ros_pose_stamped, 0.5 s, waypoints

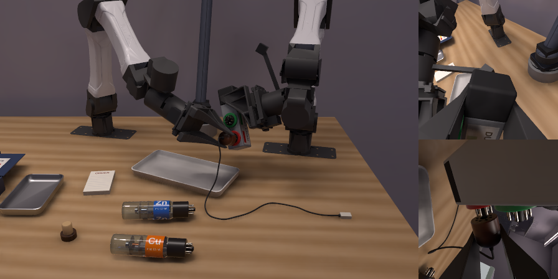R 292 136 923, 31 88 -36, -25 44 86, 31. L 180 123 979, -13 -91 -41, -85 31 -42, 49. Camera 1096 294 1299, -88 -22 -42, -23 97 -1
right_pose: {position: {x: 0.2916, y: 0.1361, z: 0.9232}, orientation: {x: -0.021, y: 0.824, z: 0.528, w: 0.203}}
right_gripper: {position: 0.0306}
left_pose: {position: {x: 0.1795, y: 0.1228, z: 0.9788}, orientation: {x: 0.386, y: -0.744, z: 0.445, w: 0.315}}
left_gripper: {position: 0.0486}

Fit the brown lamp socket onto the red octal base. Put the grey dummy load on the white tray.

right_pose: {position: {x: 0.2888, y: 0.1358, z: 0.9251}, orientation: {x: -0.023, y: 0.825, z: 0.527, w: 0.202}}
right_gripper: {position: 0.0206}
left_pose: {position: {x: 0.1784, y: 0.1226, z: 0.9787}, orientation: {x: 0.386, y: -0.744, z: 0.444, w: 0.317}}
left_gripper: {position: 0.0386}
